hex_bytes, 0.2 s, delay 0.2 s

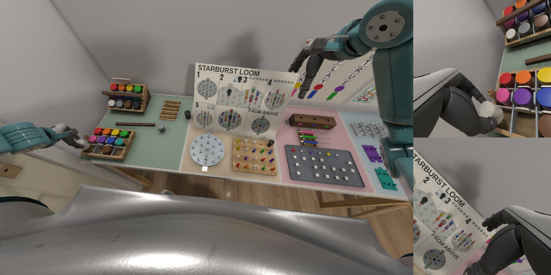R 271 271 351, 0 100 0, 11 0 99, 96, tips 15 -12 123, 21 106 124, 4 106 125. L -533 509 269, 0 100 0, 62 0 -78, 18, tips 15 -23 124, 15 -67 125, 7 -44 65. Base. Camera 603, 0 87 50, 100 0 0

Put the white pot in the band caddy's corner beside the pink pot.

8008008008008008000008008008008008008008008008008037FA82E800800800F76800800800800800800800800800800800800
